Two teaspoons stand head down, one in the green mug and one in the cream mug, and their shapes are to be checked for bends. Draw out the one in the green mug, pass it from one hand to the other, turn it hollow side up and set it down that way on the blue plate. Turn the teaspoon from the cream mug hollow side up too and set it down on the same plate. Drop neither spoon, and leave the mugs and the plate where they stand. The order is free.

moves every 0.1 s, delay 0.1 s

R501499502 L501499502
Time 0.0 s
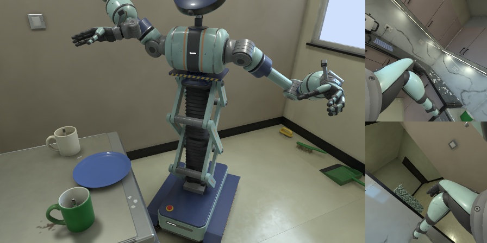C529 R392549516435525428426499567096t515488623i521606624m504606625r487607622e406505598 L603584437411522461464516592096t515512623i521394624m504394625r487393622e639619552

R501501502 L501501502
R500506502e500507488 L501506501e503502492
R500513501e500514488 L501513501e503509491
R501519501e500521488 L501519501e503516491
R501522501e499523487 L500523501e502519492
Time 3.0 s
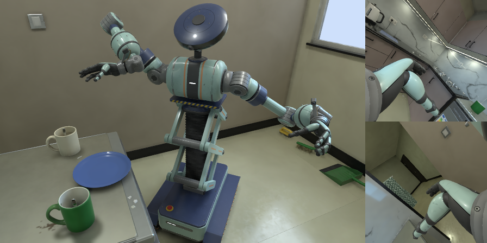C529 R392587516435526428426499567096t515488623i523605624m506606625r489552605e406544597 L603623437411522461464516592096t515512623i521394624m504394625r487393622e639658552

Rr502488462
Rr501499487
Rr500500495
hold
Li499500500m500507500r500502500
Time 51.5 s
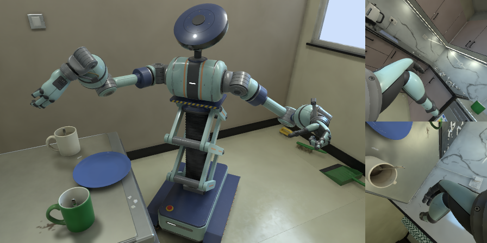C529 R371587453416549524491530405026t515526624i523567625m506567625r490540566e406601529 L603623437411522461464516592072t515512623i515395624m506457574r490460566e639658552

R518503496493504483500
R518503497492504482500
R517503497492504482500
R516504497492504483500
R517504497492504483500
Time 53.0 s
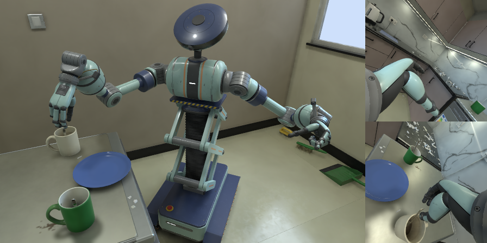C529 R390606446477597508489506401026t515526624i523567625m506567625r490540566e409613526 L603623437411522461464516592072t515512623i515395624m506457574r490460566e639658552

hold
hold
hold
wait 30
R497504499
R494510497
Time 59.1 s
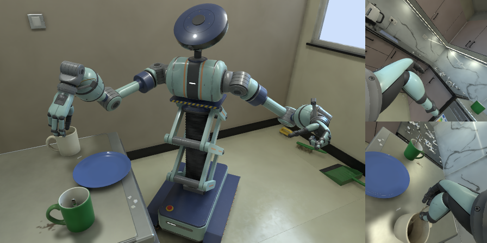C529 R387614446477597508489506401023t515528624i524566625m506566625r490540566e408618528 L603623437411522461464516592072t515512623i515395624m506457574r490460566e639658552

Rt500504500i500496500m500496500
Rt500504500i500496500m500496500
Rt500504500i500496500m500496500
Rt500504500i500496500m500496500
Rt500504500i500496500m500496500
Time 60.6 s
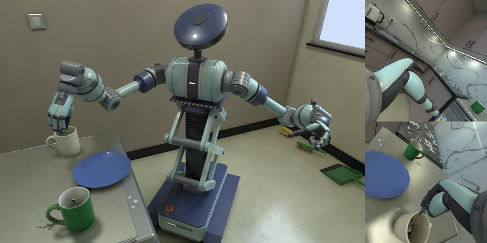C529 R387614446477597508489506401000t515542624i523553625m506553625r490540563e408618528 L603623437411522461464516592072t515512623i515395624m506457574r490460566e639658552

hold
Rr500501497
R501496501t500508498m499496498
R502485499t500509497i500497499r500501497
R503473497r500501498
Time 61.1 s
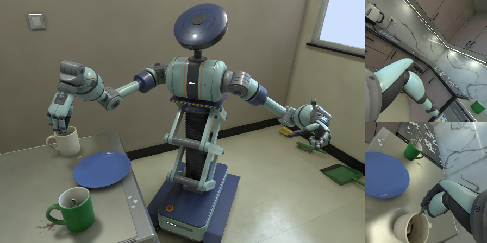C529 R387613446477597508489506401000t515542624i523552625m506553625r490541559e408618528 L603623437411522461464516592072t515512623i515395624m506457574r490460566e639658552

R504463496i499496499r500501498
R504459496m500496498
R504454497t500508497r500501499
R504455500500501500500
R503463501
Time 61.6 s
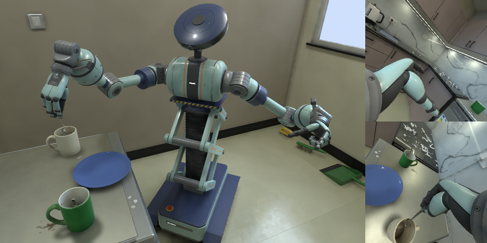C529 R389590443478597509489506401000t516543624i523552625m506552625r490543556e415594524 L603623437411522461464516592072t515512623i515395624m506457574r490460566e639658552

R502476502t500509497i499496498
R502488503
Ri499495498
Rt500509496
hold
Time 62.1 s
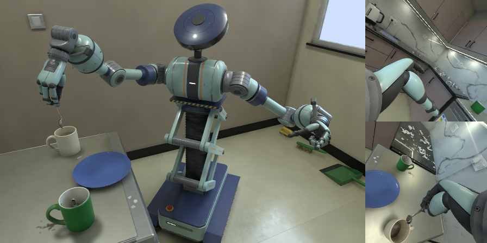C529 R389584442477597509489506401000t516544624i524552625m506552625r490543556e418586524 L603623437411522461464516592072t515512623i515395624m506457574r490460566e639658552

Rm500495498
hold
Rt501506498i499496499m500498499
Rt501506498m500499499
Rt501507498i499495498m500498499
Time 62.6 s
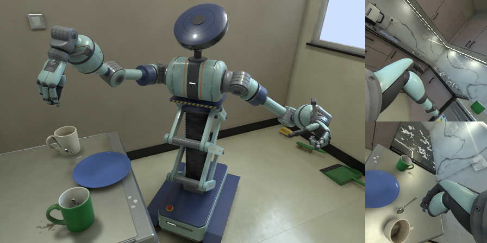C529 R389584442477597509489506401000t515546622i524552625m506550624r490543556e418586524 L603623437411522461464516592072t515512623i515395624m506457574r490460566e639658552

Rt501509497i498494497m500496498
hold
Ri498493497
Rt501506498i499494498m500497499r500501499
Rt500498500i500498500m500501501
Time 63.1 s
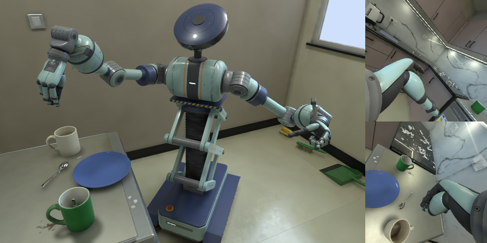C529 R389584442477597509489506401000t516547623i524553625m506551624r490543556e418586524 L603623437411522461464516592072t515512623i515395624m506457574r490460566e639658552

Rm499501501r500499501
Rr500498503
Rr500498504
hold
Rr500500502
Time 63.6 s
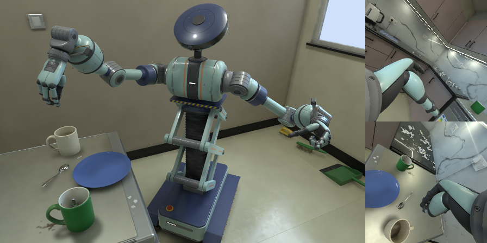C529 R389584442477597509489506401000t516545623i524552626m505551625r490541560e418586524 L603623437411522461464516592072t515512623i515395624m506457574r490460566e639658552

hold
hold
hold
hold
hold
hold
Rm501500500
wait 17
Rm499500500
hold
hold
Rt501500500
hold
Rm501500500
hold
hold
hold
hold
hold
hold
hold
hold
hold
hold
hold
hold
hold
hold
Rm500499499
hold
hold
hold
hold
hold
hold
hold
hold
hold
hold
hold
hold
hold
Ri499498499
hold
hold
hold
hold
hold
hold
hold
hold
hold
hold
hold
hold
hold
hold
hold
hold
Ri500499499
Rt500500499
Ri500499500
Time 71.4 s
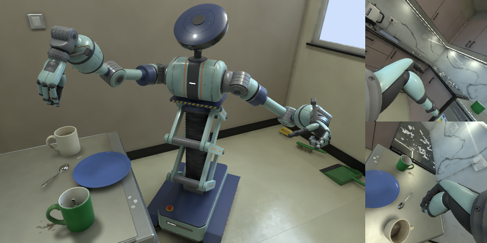C529 R389584442477597509489506401000t516544623i524552625m506551624r490542560e418586524 L603623437411522461464516592072t515512623i515395624m506457574r490460566e639658552

hold
hold
hold
Ri499498499
hold
Rt500501500
hold
hold
hold
hold
hold
hold
hold
hold
hold
hold
Rt500501500
hold
hold
hold
hold
hold
hold
hold
hold
hold
hold
hold
hold
hold
hold
hold
hold
hold
hold
hold
hold
hold
hold
hold
hold
hold
hold
hold
hold
hold
hold
hold
hold
hold
hold
hold
hold
hold
hold
hold
hold
hold
hold
hold
hold
Rt500502500
hold
hold
hold
hold
hold
hold
hold
hold
hold
hold
hold
hold
hold
hold
hold
hold
hold
Rt500501499
hold
hold
Rt500501500
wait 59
Rt500494502i500507502m500498499
Rt500480504i499525504m499489483r500499502
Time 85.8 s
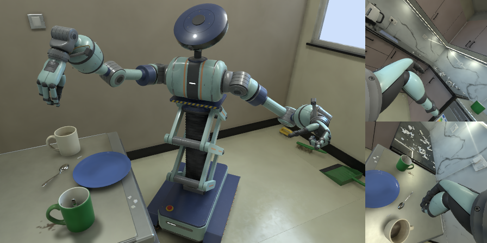C529 R389584442477597509489506401000t516544623i524552625m506551624r490542560e418586524 L603623437411522461464516592072t515512623i515395624m506457574r490460566e639658552

Rt498459503i497539502m499487465r500499503
Rt499459500i494538498m500495459r500499505
Rt500468497i495526495m501504470
Rt500481496i494515495r500500503
Rt500489497i496508497
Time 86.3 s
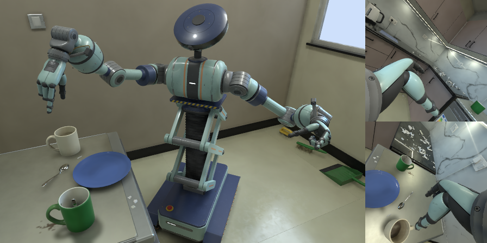C529 R389584442477597509489506401056t515499626i519598627m505541579r490540565e418586524 L603623437411522461464516592072t515512623i515395624m506457574r490460566e639658552

hold
hold
R501504502498504499500t500504501i500499500
R500508500496508498500t500510502i500495501
R499513498495513497500t500512501i500493500
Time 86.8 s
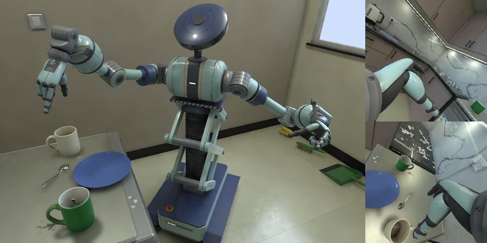C529 R389584442478597508487505401069t515489623i515602625m506543575r490541566e418587524 L603623437411522461464516592072t515512623i515395624m506457574r490460566e639658552

R499514496494516496500t500511500i500493500
R499515496493517496500t500510495i500494499
R499515496492517496500t500511488i500493494
R498515496493517496500t501511484i500492489
R498515496493517496500t501509487i500491484
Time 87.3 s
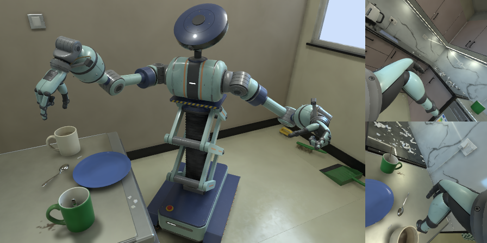C529 R388592439487599502460497408042t515508619i515588625m506543575r490541566e416597523 L603623437411522461464516592072t515512623i515395624m506457574r490460566e639658552

R499515496493517496500t501508493i501491487
R499516496493517496500t500509497i501491493
R499515496493517496500t501510499i501491498
R499515496493517496500t501509500i501490500
R499515496493517496500i501495500
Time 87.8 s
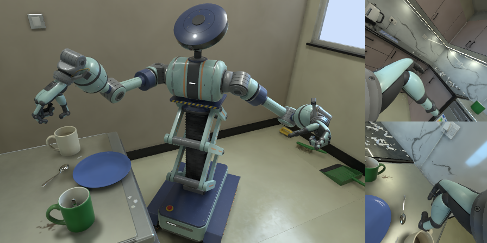C529 R387600435495600493434491426019t517523606i517573608m506543575r490541566e416606522 L603623437411522461464516592072t515512623i515395624m506457574r490460566e639658552

R499515497493517496500t500501500
R499515497493517496500t499495499i500497499m500500498r500500499
R499515497493517496500t499495500i500499500m500500499r500499500e507504496
R499515496493517496500t500501500i500498500e507501496
R498515497493518497500
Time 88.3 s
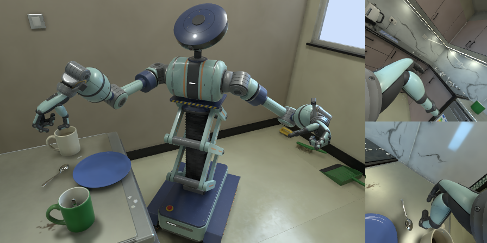C529 R386608431499598481413490451015t517525606i517566607m506543573r490540566e418612521 L603623437411522461464516592072t515512623i515395624m506457574r490460566e639658552

R499516497493517496500t501500500
R500516496493517496500t500502499i500496499m500501499r500501499
R500515496493517496500t500501500i500499500m500501501r500501500
R500515497493517496500i500499500m500500501
R499520496493516496500t500501501i500501501
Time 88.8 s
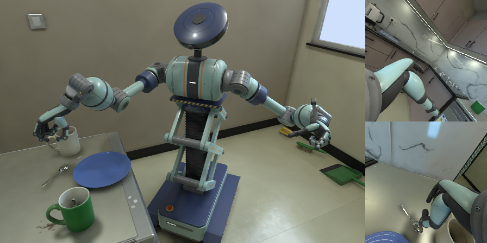C529 R385617427499595469402493482010t517528606i518564607m506544573r490540566e421616519 L603623437411522461464516592072t515512623i515395624m506457574r490460566e639657552

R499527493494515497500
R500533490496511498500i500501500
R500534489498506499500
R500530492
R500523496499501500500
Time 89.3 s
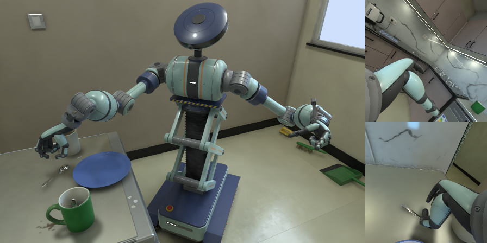C529 R384631421497592462400499505010t517529607i518565608m506543574r490541566e426618517 L603623437411522461464516592072t515512623i515395624m506457574r490460566e639657552

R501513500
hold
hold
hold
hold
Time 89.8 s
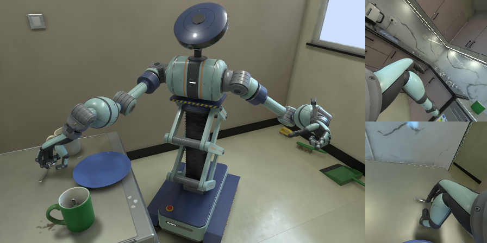C529 R383638418497592461400499506010t517529607i518565608m506543574r490541566e428619516 L603623437411522461464516592072t515512623i515395624m506457574r490460566e639657552

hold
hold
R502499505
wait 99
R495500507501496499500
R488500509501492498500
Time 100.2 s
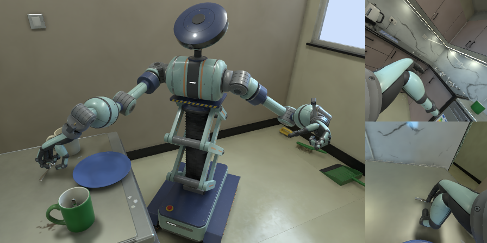C529 R383638418497592461400499505010t517529607i518565608m506543574r490541566e428619516 L603623437411522461464516592072t515512623i515395624m506457574r490460566e639657552

R482500511501489497500
R482501511501489497500
R487506508502491498500
R493511505501493498500
R498513502
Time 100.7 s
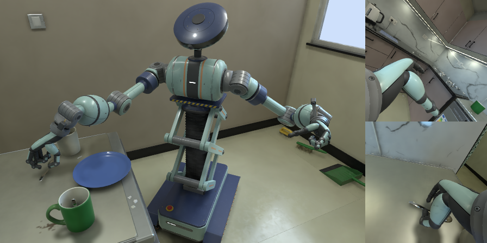C529 R375641421508593464401503487010t517529607i518565608m506543574r490541566e421620520 L603623437411522461464516592072t515512623i515395624m506457574r490460566e639657552

R501512502
R503506503
hold
hold
R503499505500500500500
hold
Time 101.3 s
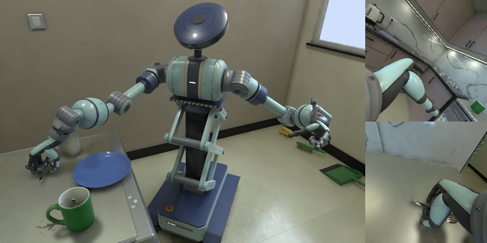C529 R374644420509593464401504486010t517529607i518565608m506543574r490541566e422620519 L603623437411522461464516592072t515512623i515395624m506457574r490460566e639657552

hold
R502499506
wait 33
R502500506
R502501505
hold
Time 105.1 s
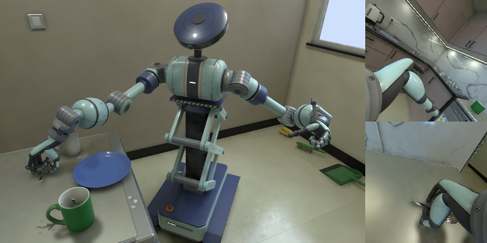C529 R374644420509593465401504486010t517529607i518565608m506543574r490541566e422620519 L603623437411522461464516592072t515512623i515395624m506457574r490460566e639657552

hold
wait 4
Rt500503499i500497500
Rt500505499i500495500
Rt500505500
Ri500495500
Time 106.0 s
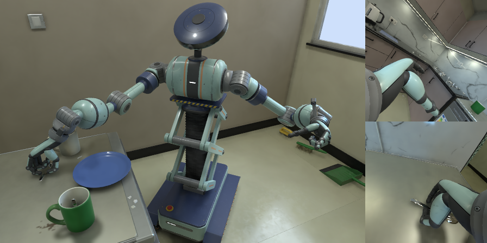C529 R374644419509593465401504486005t517532606i518562608m506543574r490541566e422619519 L603623437411522461464516592072t515512623i515395624m506457574r490460566e639657552

Ri500495500
Rt500501500i500495500
Rt500502500i500495500
Rt500503500i501495500
Rt500503500i501495500
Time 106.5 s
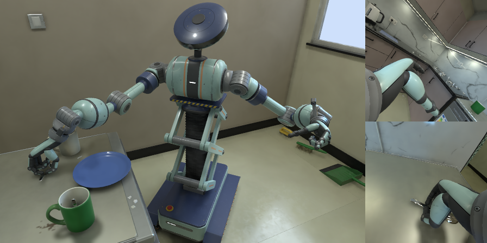C529 R374644419509593465401504486000t517536607i519554608m506543574r490541566e422619519 L603623437411522461464516592072t515512623i515395624m506457574r490460566e639657552

Rt500503499
Rt500500498i500498498
Rt501503497i501496496m500500497r500500497
hold
Rt501505498i501496498m500500497r500500497
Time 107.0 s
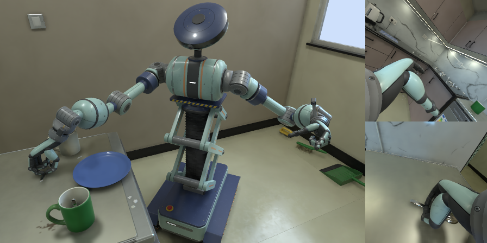C529 R374644419509593465401504486000t518535607i519553608m506543572r490541564e422619519 L603623437411522461464516592072t515512623i515395624m506457574r490460566e639657552

Rm500500497r500500497
Rm500500497
Rm500500497r500500497
hold
Ri500496498m500500497r500501497
hold
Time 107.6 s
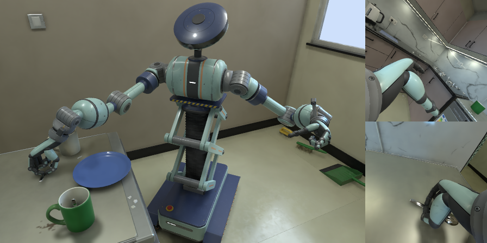C529 R374644419509593465401504486000t518536607i520553608m506543567r490541560e422619519 L603623437411522461464516592072t515512623i515395624m506457574r490460566e639657552

hold
Rm500501499r500501499
hold
hold
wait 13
R503496506
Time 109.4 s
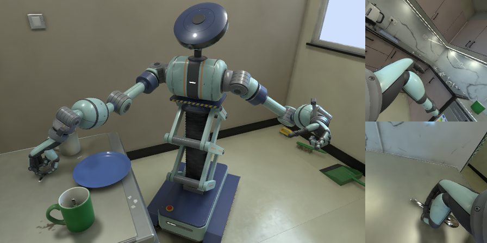C529 R374644419509593465401504486000t518536607i519553608m506544565r490543557e422619519 L603623437411522461464516592072t515512623i515395624m506457574r490460566e639657552

R503492506
R504488506
R505485507
R506484507
R507485506
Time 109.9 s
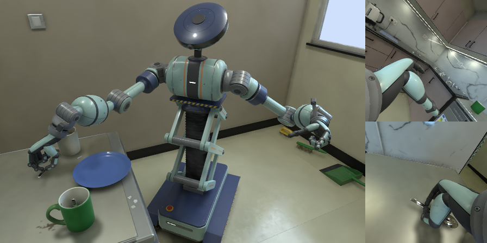C529 R375640419509593464401504486000t518535607i519553608m506544565r490543557e422617519 L603623437411522461464516592072t515512623i515395624m506457574r490460566e639657552

R506490506
hold
hold
hold
Rt500505497i500497499
hold
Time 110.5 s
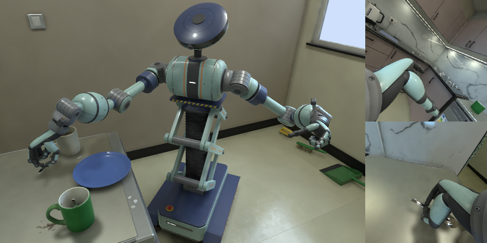C529 R376636420509593465401504486000t518535607i519553608m506544565r490543557e422616519 L603623437411522461464516592072t515512623i515395624m506457574r490460566e639657552

hold
hold
hold
hold
hold
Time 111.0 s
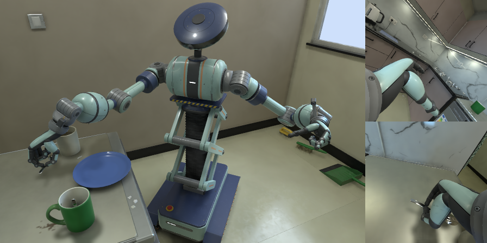C529 R376636420509593465401504486000t517536607i519553609m506544565r490543557e422616519 L603623437411522461464516592072t515512623i515395624m506457574r490460566e639657552

hold
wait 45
Ri501496497
hold
hold
hold
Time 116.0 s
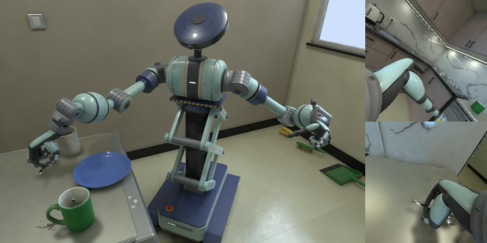C529 R376636420509593465401504486000t517536607i519553608m506544565r490543557e422616519 L603623437411522461464516592072t515512623i515395624m506457574r490460566e639657552

hold
hold
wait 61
R514498506500499500500t500505497i500497499
R528496507500497500500
R539495509500494501500
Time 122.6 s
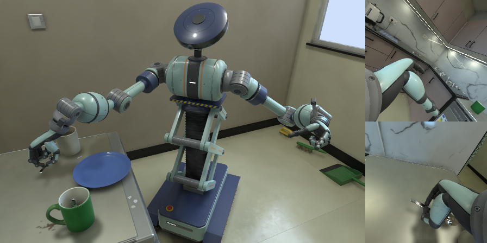C529 R378636420509593465401504485000t517536607i519553608m506544565r490543557e422618519 L603623437411522461464516592072t515512623i515395624m506457574r490460566e639657552

R542494510501492500500
R539495514501489500500
R535496518500486500500i501495497
R528498522500485499500e493520510
R523498522501484499500e485512513
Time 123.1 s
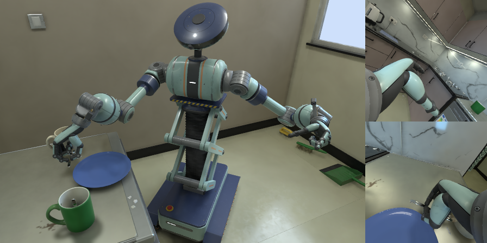C529 R398634426513593467405502469000t517536606i519553609m506544565r490543557e424633522 L603623437411522461464516592072t515512623i515395624m506457574r490460566e639657552

R520498522501484499500e479507516
R520499522500484499500e481507515
R520499522500484499500
R519499521501483499500
R517499520501483499500
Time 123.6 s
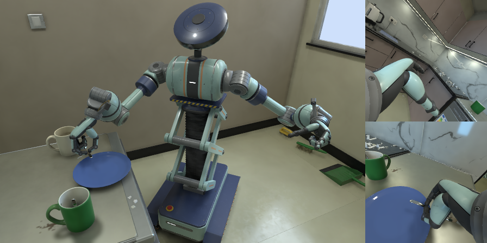C529 R409634437522593472417502444000t517536606i519553609m506544565r490543557e415641531 L603623437411522461464516592072t515512623i515395624m506457574r490460566e639657552

R514499518500484499500
R512499516500484499500
R509500514501484499500
R508500513501484499500
R507500512500484499500
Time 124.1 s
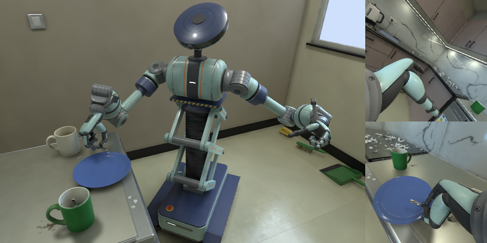C529 R417634446529594480437503422000t517536606i519553609m506544565r490543557e411646536 L603623437411522461464516592072t515512623i515395624m506457574r490460566e639657552

R506500512500484500500
R505500512500484500500
R506500512500484499500
R506500512500484499500
R506500512500484499500
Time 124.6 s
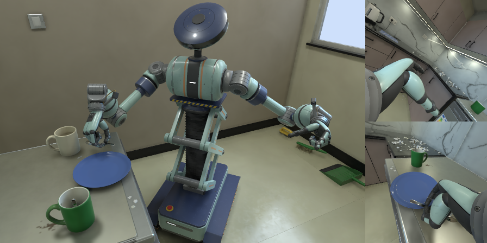C529 R420635452534593489462503407000t517536606i519553609m506544565r490543557e409648539 L603623437411522461464516592072t515512623i515395624m506457574r490460566e639657552

R506500512500484500500
R506501512501485500500
R506500512501484499500
R506500512500484499500
R506500512500484500500e493493502
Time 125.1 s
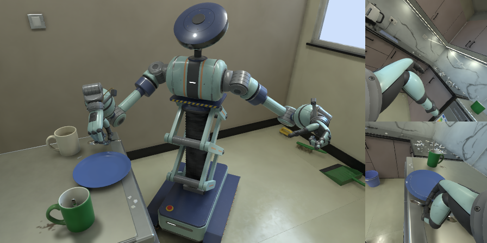C529 R423635458536593500490503401000t517536606i519553609m506544565r490543557e407648541 L603623437411522461464516592072t515512623i515395624m506457574r490460566e639657552

R506500512500485500500e490491504
R505499512500485499500e492492503
R506500512500484499500t501504498i501495496e494492501
R507501512500484499500e492490502
R506501512500484500500e492489502
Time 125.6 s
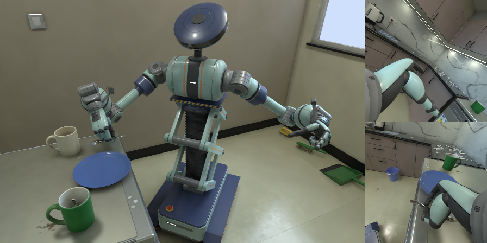C529 R426636464534593510519503402000t517536606i519553609m506544565r490543557e403646544 L603623437411522461464516592072t515512623i515395624m506457574r490460566e639657552

R506503511500485500500e493490502
R504510508500490499500e497498502
R503517506500494499500
R502513504
Ri500498500
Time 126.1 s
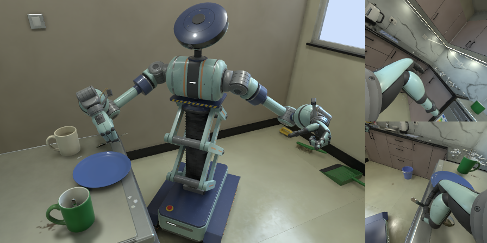C529 R428642469532593517541503409000t518536607i519551606m506544565r490543557e399645549 L603623437411522461464516592072t515512623i515395624m506457574r490460566e639657552

hold
hold
hold
hold
hold
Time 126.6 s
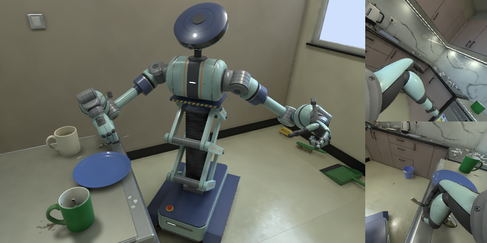C529 R428642469532593517540503409000t518536607i519552607m506544565r490543557e399645549 L603623437411522461464516592072t515512623i515395624m506457574r490460566e639657552

hold
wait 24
Rt500506496i500498500
hold
hold
hold
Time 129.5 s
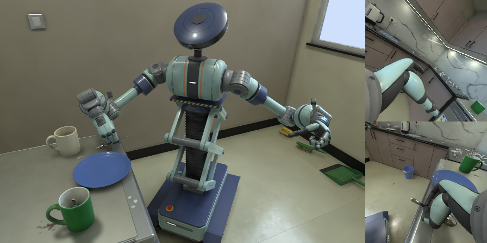C529 R428642469532593517540503409000t517536607i519552608m506544565r490543557e399645549 L603623437411522461464516592072t515512623i515395624m506457574r490460566e639657552

hold
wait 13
R500502501
R500505501
R500507501
R501505502
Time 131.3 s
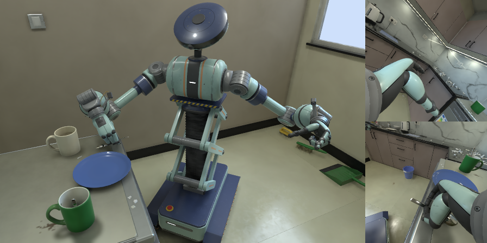C529 R428643468532593517540503409000t517536606i519552608m506544565r490543557e399646549 L603623437411522461464516592072t515512623i515395624m506457574r490460566e639657552

R501503502
hold
hold
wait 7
Rt502505497
hold
